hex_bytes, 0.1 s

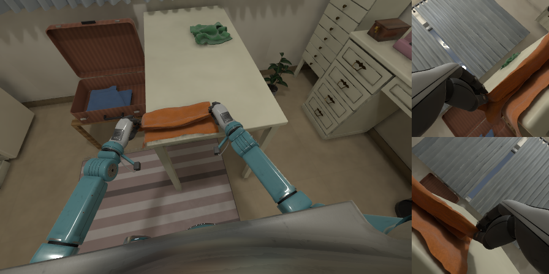R 27 550 456, -28 72 63, -29 -69 66, 0, tips 14 45 122, 21 56 125, 4 53 123. L -269 549 394, 7 72 69, -8 69 -72, 0, tips 16 -44 123, 22 -55 125, 5 -52 123. Base. Head -10 58. Camera 1377, 0 85 53, 100 0 0

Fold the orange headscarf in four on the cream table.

80783F7E9800800800FFF8008008008008008008008008008027C77EC800800800FFF800800800800800800800800800800800800800800
